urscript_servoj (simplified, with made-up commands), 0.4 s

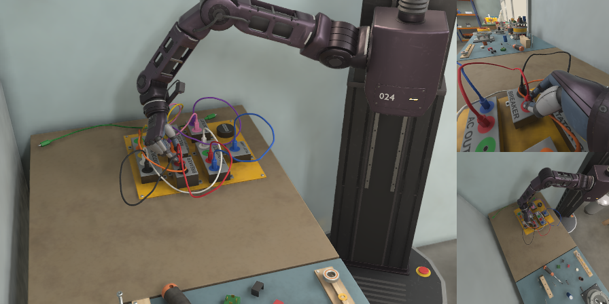R joints 148 60 124 80 -121 -66 -89, 314 -515 55, 12 61 -78, 98 -21 -1, 0, tips 15 30 104, 14 48 105, 5 38 53, -9 36 47, -18 35 42. Torso joints 575. Base. Camera 1415 -100 829, -81 -21 -55, -24 97 -1
servoj([2.5763, 1.0544, 2.1623, 1.3877, -2.1178, -1.1602, -1.5562])
rq_move(255)
set_thumb([0.015, 0.030, 0.104])
set_index([0.014, 0.048, 0.105])
set_middle([0.005, 0.038, 0.053])
set_ring([-0.009, 0.036, 0.047])
set_little([-0.018, 0.035, 0.042])
set_torso([0.575])
set_base([0.000, 0.000, 0.0000])

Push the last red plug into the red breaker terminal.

servoj([2.6581, 0.9748, 2.0377, 1.6730, -1.7707, -0.9869, -1.6896])
set_thumb([0.017, 0.061, 0.087])
set_index([0.021, 0.014, 0.084])
set_torso([0.574])
set_base([0.000, 0.000, -0.0001])
